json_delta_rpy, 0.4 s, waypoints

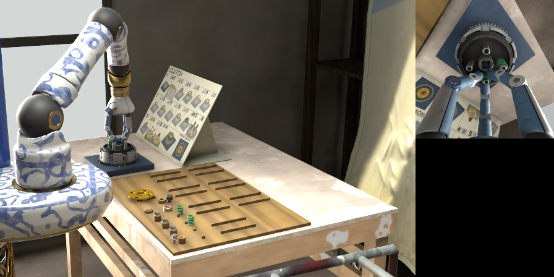R 292 491 90, 0 1 -100, -53 85 1, 13, tips 0 -12 147, 13 7 146, -13 8 146. Base. Camera 144 -1590 708, 20 94 -29, 98 -21 1

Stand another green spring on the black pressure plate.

{"arm": {"position": {"x": 0.0, "y": 0.2, "z": 0.3}, "rotation": {"roll": -0.4, "pitch": 0.2, "yaw": 0.0}, "grip": 0.10, "thumb": {"thumb_x": 0.0, "thumb_y": -1.7, "thumb_z": 0.2}, "index": {"index_x": 1.3, "index_y": 0.4, "index_z": 0.4}, "middle": {"middle_x": -1.7, "middle_y": 0.7, "middle_z": 0.1}}, "base": {"forward": -0.1, "left": 0.0, "turn_left": 0.0}}
